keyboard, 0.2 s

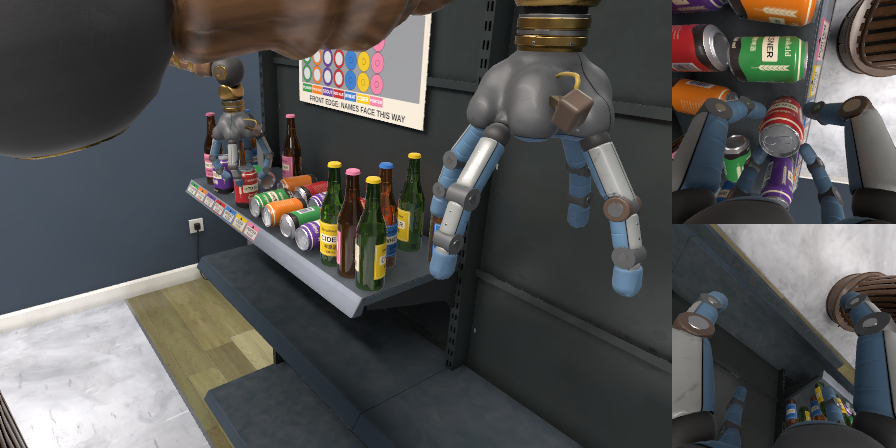R 189 203 468, 0 100 0, -57 0 82, 195, tips 0 -110 179, 109 0 179, 0 109 179, -109 0 179. L -255 404 1343, 7 100 6, -9 6 -99, 77, tips 0 49 178, 48 0 178, 0 -47 178, -48 0 178. Base. Camera 502, 0 38 92, 100 -1 0

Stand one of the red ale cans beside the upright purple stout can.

L> a1 r3 s1 k3 q3 j3 x8 thumb 0 -7 -3 index -10 0 -3 middle 0 10 -3 ring 9 0 -2
